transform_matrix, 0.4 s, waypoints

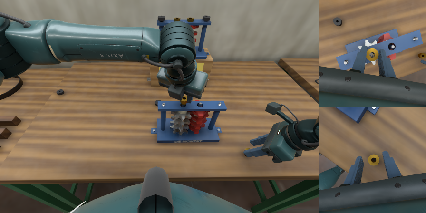R 347 -297 44, 29 30 -91, 72 -69 0, 42. L 447 -82 173, 37 -22 -90, -51 -86 0, 25. Base. Camera 110 -2 480, 70 -1 -72, -2 -100 0
right matrix: 0.626 0.725 0.288 0.347 0.659 -0.689 0.301 -0.297 0.417 0.002 -0.909 0.044; gripper: 0.042
left matrix: 0.781 -0.505 0.368 0.447 -0.455 -0.863 -0.219 -0.082 0.428 0.004 -0.904 0.173; gripper: 0.025
base: 0.000 0.000 0.000

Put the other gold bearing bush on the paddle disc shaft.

right matrix: 0.626 0.724 0.288 0.346 0.655 -0.689 0.309 -0.297 0.423 -0.005 -0.906 0.033
left matrix: 0.781 -0.505 0.368 0.447 -0.455 -0.863 -0.219 -0.082 0.428 0.003 -0.904 0.168; gripper: 0.000
